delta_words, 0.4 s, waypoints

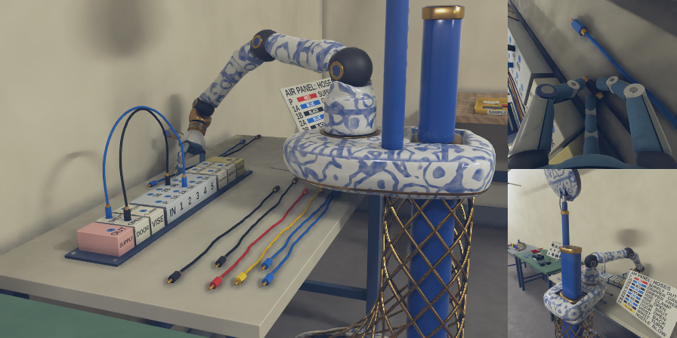R -235 514 1764, -23 73 -65, 24 69 69, 21, tips 0 -20 147, 16 6 145, -17 6 145. Base. Camera 530, -1 27 96, 100 3 0

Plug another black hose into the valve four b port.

R down 4 near 1 tipaway 0 close 9t500506500i497501501m504502501 B500500500
